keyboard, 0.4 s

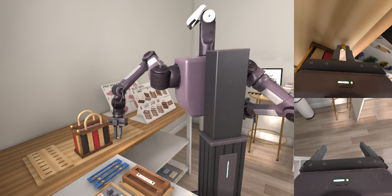R 711 548 1198, 48 73 49, 71 0 -70, 110. L -207 507 947, -7 97 -24, 95 0 -30, 17. Base. Camera 542, -2 27 96, 100 6 0

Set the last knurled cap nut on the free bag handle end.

L> a1 r77 s1 q3 x17
